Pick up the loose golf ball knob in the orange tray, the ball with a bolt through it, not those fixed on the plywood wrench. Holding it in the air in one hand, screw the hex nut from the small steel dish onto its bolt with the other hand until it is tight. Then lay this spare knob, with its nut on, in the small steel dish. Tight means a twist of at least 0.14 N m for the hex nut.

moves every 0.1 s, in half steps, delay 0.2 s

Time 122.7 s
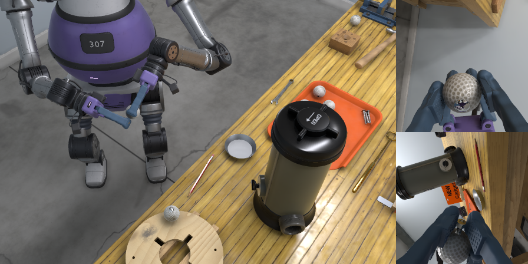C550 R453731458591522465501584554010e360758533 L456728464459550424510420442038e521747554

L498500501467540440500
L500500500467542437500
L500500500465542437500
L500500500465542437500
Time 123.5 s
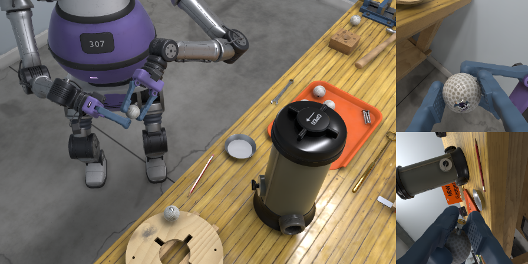C550 R453731458591522465501584554010e360758533 L456728464459550424422437501038e535731553

L500500500465542437500
L500500500465542437500e518460497
L500500500465542437500
L500500500465540437500
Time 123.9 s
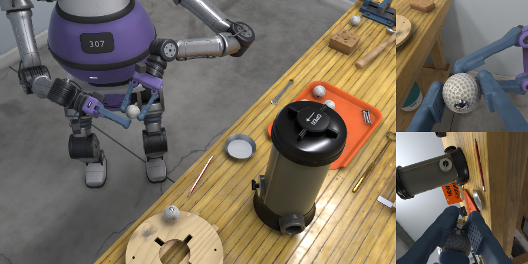C550 R454731458591522465501584554010e360758533 L456728464459550424409484538038e539723552

L500500500463540435500
L500500500465542434500
L500500500466542435500
L500500500465542437500
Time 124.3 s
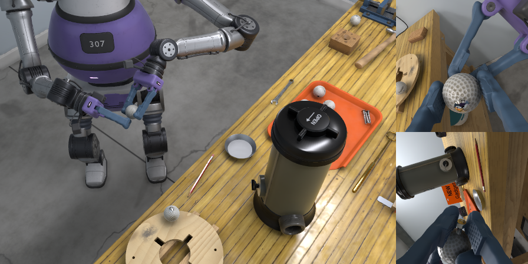C550 R454731458591522465501584554010e360758533 L456728464459549423430538561038e542716552

L500500500465542437500e508464497
L500500500466540435500
L500500500466540435500
L500500500465542437500
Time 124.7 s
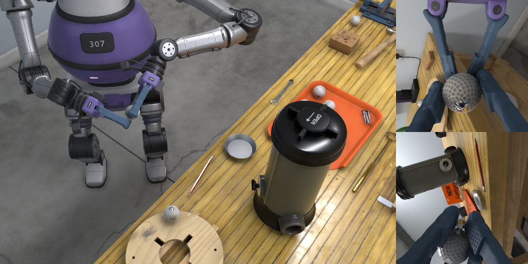C550 R454731458591522465501584554010e360758533 L456728464458549423478577560038e544708551

L501500502465542437500
L501500502465540437500
L500500500466542435500e501462494
L500500500466542435500
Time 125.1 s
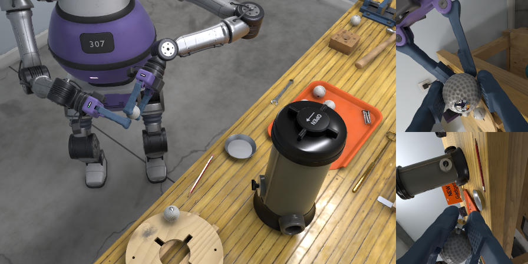C550 R454731458591522465501584554010e360758533 L456728464458549423534587536038e545702551

L500498500465540437500
L500498500465542437500
L500498500466542435500
L498500501465540437500e496462495
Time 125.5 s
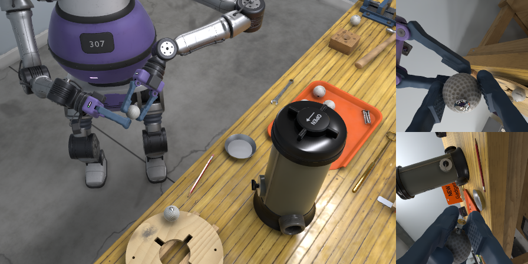C550 R454731458591522465501584554010e360758533 L456728464458549423577564499038e546695550

L498500501463542435500
L500498500466542435500
L501498502466542435500
L501500502465542437500
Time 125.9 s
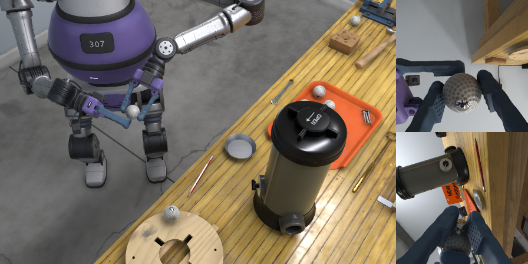C550 R453731458591522465501584554010e360758533 L455728464458549424590516461038e545687549

L498500501467540440500
L498500501473532450500
L498500501482522466500
L501500502491512482500
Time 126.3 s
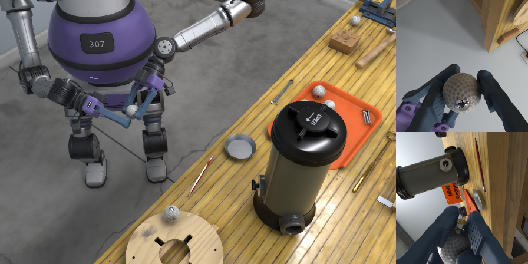C550 R454731458591522465501584554010e360758533 L456728464458550424570464438038e544680548

Le497488500
hold
hold
L498500501494508489500
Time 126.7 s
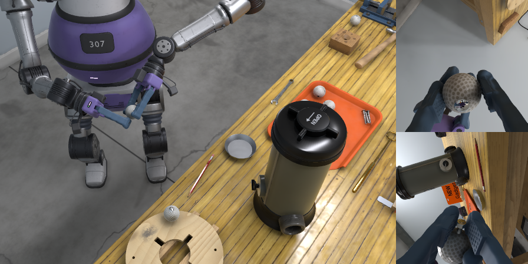C550 R454731458591522465501584555010e360758533 L456728464458550424556448435038e543677548

L498500501489514478500
L500498503486516475500
L501500502486518475500
L501500502486518475500
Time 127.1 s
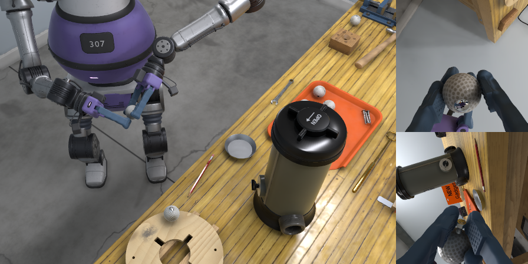C550 R453731458591522465501584555010e360758533 L456728464458550424549442435038e542675547

L501500502486516475500
L498500501492510483500
hold
R500500500
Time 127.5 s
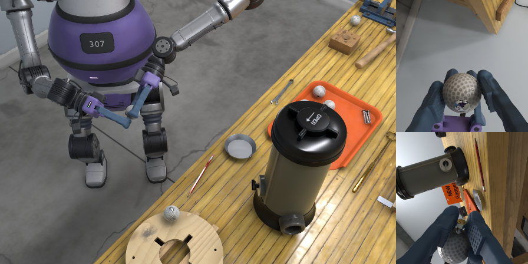C550 R454731458591522465501584554010e360758533 L456728464458549424529428437038e541672547

L501500502
hold
hold
L500500500496506491500
L501500502490512480500
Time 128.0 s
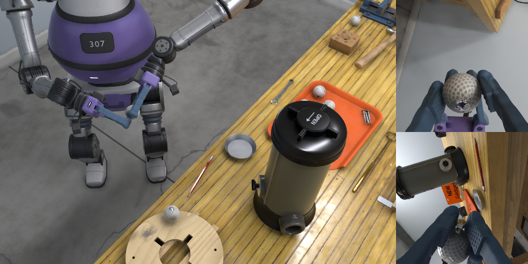C550 R453731458591522465501584555010e360758533 L456728464458550424527427437038e541671547

L501500502488514477500
L498500501489514478500
L500500500489514478500
L501500502489514478500
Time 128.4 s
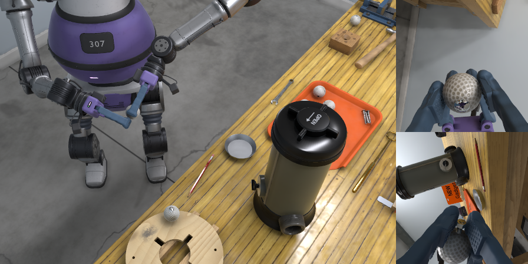C550 R454731458591522465501584554010e360758533 L456728464459550424512420441038e540669547

L501500502494510485500
hold
hold
L500500500507492512500
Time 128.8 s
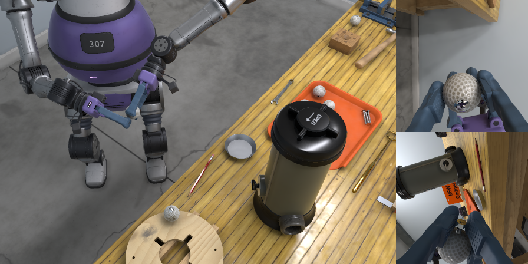C550 R454731459591522465501584554011e360758533 L456728464459550424499416445038e539667546

L498500501514482529500
L501500502518478534500
L501500502515482526500
L500500500494508489500e494484499
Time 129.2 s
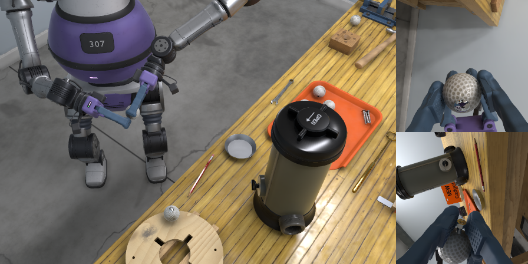C550 R453731458591522465500584555010e360757533 L455728464459550424515421440038e540669546

L500500500475530454500
L500500503480526460500
L500500503492510483500
hold
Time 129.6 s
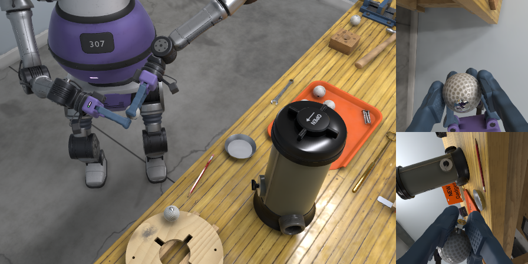C550 R453731458591521465501584554011e360758533 L456728464459550424501417445038e539667546

L500500500499502498500
hold
hold
R500500500501500502519
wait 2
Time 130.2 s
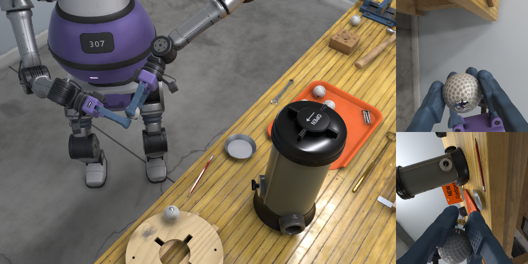C550 R453731458591522465501584554011e360758533 L455728464458550424498416446038e539666546

hold
R498500501
R491498504
R477494510
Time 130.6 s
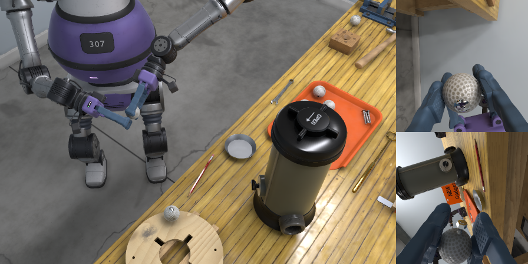C550 R453730458591522465501584555030e360758533 L455728464458550424497416446038e539666546

R459490516 L500500500503496508500
R446486521 L500500500509488516500
R440486523 L500500500517480530500
R441486522 L500498500524470545500
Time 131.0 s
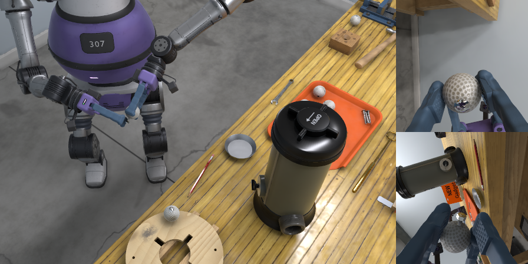C550 R448729460591523465500584555030e357759534 L455728464458550424499416445038e539666546

R452488516 L503500500531460557500
R465492514 L507500500536454568500
R483496508 L513500500537450572500
L519502498537448572500
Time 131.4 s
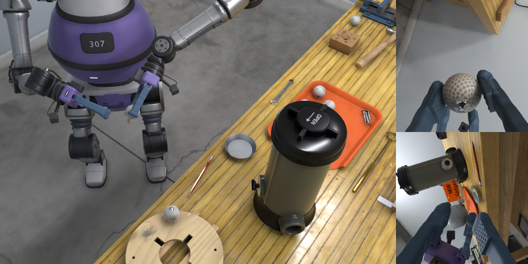C550 R436726465591523465501584555030e348761537 L456728464459550424537433436038e542673547

R500500500 L526502498537446572500e519542518
L530502497535446573500e514536519
L534502499533444573500
L540502497531444571500
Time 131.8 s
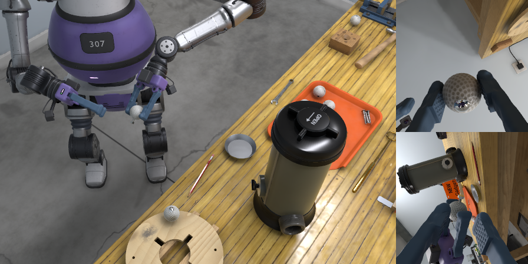C550 R434726466591523465500584555030e347762538 L460728464462550422585485449038e546683550

L546502498531444574500
L549504498528442574500
L553504497525442574500
L556504495524440575500e513520530
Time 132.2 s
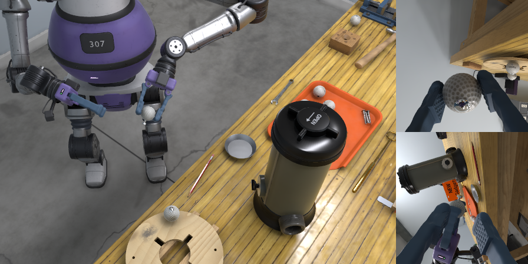C550 R434726466591523465500584555030e347762538 L469728463468550420589545492038e549692556

L558504497522442576500
L560504497521442577500
L565504496519440576500
L565504496517440575500
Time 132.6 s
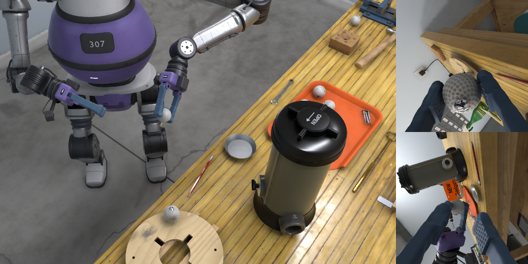C550 R434726466591523465500584555030e347762537 L481729463476549416545582536038e552697563

L565506496513442578500
L568506497510442580500
L568504497507442580500e509502531
L568504497507444580500
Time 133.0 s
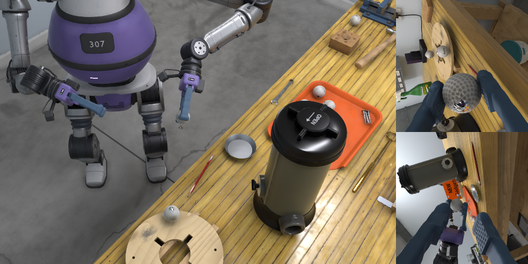C550 R434726466591522465500584555030e347762537 L495731462486549414473582551038e555701571

L568508497505444579500
L568512497503446578500
L565514496502452569500
L562518496499460556500
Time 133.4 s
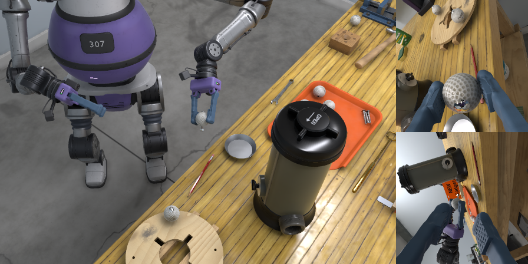C550 R434726466591522465500584555030e347762537 L510732461494548412415544529038e556702577

L558524494499470538500
L556526495497480522500
L552526496499488508500
L549526495498494501500
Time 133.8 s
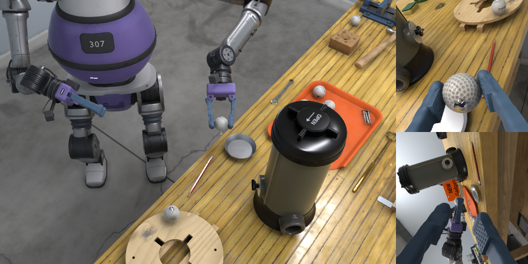C550 R434726466591523465500584555030e347762537 L524736460501547412400503501038e557703582

L545526493499496498500
L539528495
L530530497
L522532499e500500500
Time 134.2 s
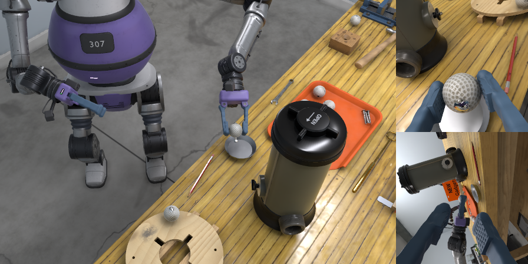C550 R434726466591523465500584555030e347762537 L535742459505546411400499494038e557704583

L512532499
L504528499
L498526501
L498520501
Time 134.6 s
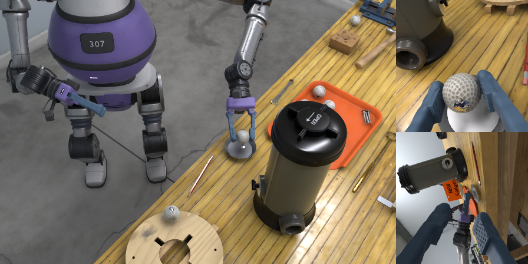C550 R434726466591522465500584555030e347762538 L540749459505545411400500494038e557704583

L500514500
L502508499
L500504500
hold
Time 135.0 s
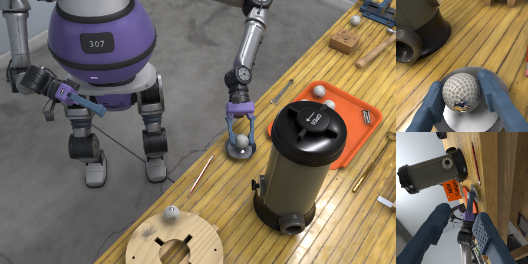C550 R434726466591523465500584555030e347762538 L540753459505546411400500494038e556707582

hold
L498504501
L494508502
L494510502
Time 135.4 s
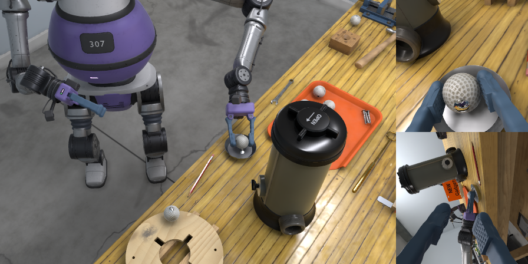C550 R434726466591523465500584555030e347762538 L540754459505546411400500494038e556707582

L494510502
L497508502
L498508501
hold
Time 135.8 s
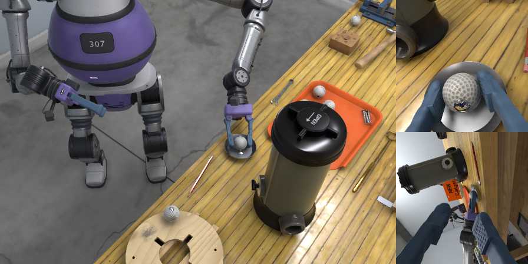C550 R434726466591523465500584555030e347762538 L539756459505546411400500494038e556708582

L500504500
hold
hold
hold
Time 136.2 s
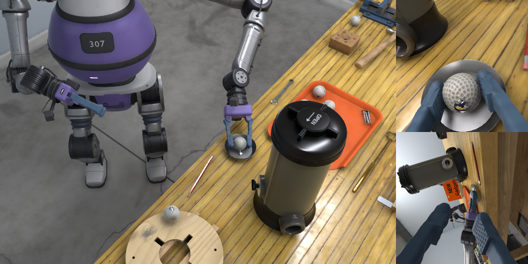C550 R434726466591522465500584555030e347762538 L539757459505545411400500494038e556709582

hold
hold
L502502499500500500511
hold
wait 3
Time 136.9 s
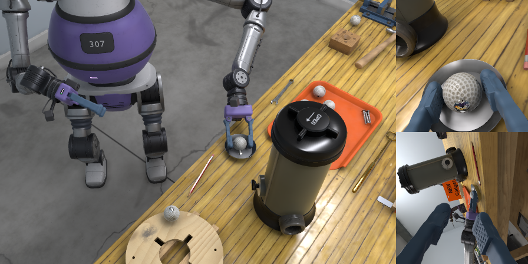C550 R434726466591523465500584555030e347762538 L539757459505545411400500494049e556709582

hold
L500494503
L499484508
L499472516
L498460524
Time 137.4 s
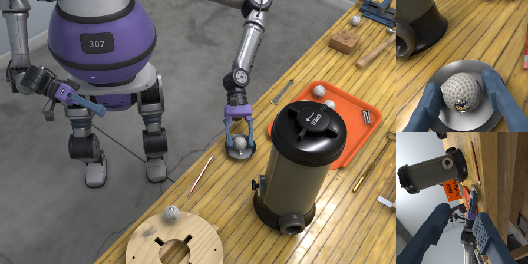C550 R434726466591523465500584555030e347762538 L539756460505545411400500494049e556709583

L499448531
L499438538
L499436541
L496438538
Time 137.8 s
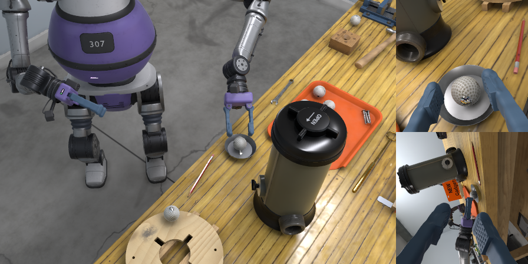C550 R434726466591522465500584555030e347762538 L539746466505545411400500494049e558703588

L499448531
L498462524
L499476516
hold
